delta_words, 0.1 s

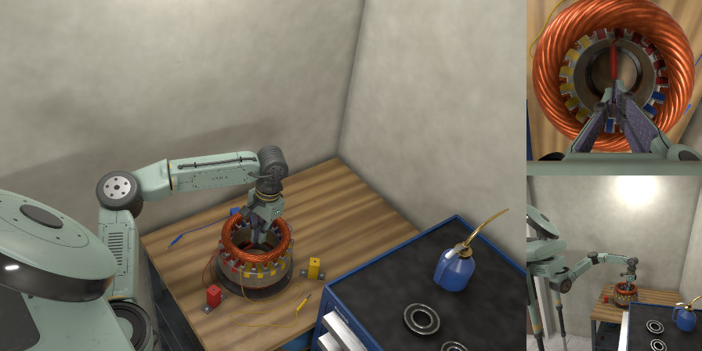R 43 1076 944, -7 99 -7, -69 0 73, 2. Base. Camera 1989, 3 67 74, 100 -5 0

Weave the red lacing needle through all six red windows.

R left 1 away 2 ccw 9 close 2
